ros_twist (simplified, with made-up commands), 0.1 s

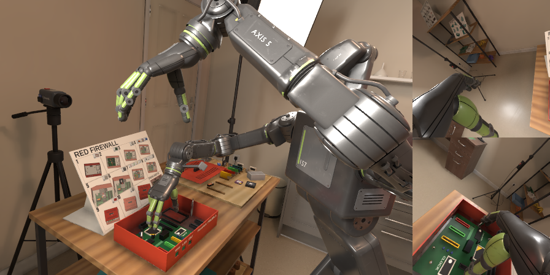R 513 -134 94, -6 4 -100, 70 72 -1, 96, tips 15 -12 123, 24 106 124, 6 106 125, -10 40 66, -22 39 60. L 578 120 478, 0 0 -100, -100 0 0, 96, tips 15 12 123, 21 -106 124, 4 -106 125, -13 -107 122, -28 -104 102. Base. Camera 610 605 568, -26 -93 -25, -97 24 11

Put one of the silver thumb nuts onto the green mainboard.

right_twist: {linear: {x: -0.043, y: -0.046, z: 0.088}, angular: {x: 0.00, y: 0.01, z: -0.09}}
right_gripper: {position: 0.076}
right_thumb: {thumb_x: 0.000, thumb_y: 0.082, thumb_z: 0.002}
right_index: {index_x: 0.000, index_y: -0.085, index_z: 0.005}
right_middle: {middle_x: 0.000, middle_y: -0.061, middle_z: 0.000}
right_ring: {ring_x: 0.000, ring_y: 0.000, ring_z: 0.000}
right_little: {little_x: 0.000, little_y: 0.000, little_z: 0.000}
left_twist: {linear: {x: 0.000, y: 0.000, z: 0.000}, angular: {x: 0.00, y: 0.00, z: 0.00}}
left_gripper: {position: 0.096}
left_thumb: {thumb_x: 0.000, thumb_y: 0.000, thumb_z: 0.000}
left_index: {index_x: 0.000, index_y: 0.000, index_z: 0.000}
left_middle: {middle_x: 0.000, middle_y: 0.000, middle_z: 0.000}
left_ring: {ring_x: 0.000, ring_y: 0.000, ring_z: 0.000}
left_little: {little_x: 0.000, little_y: 0.000, little_z: 0.000}
cmd_vel: {linear: {x: 0.000, y: 0.000}, angular: {z: 0.00}}
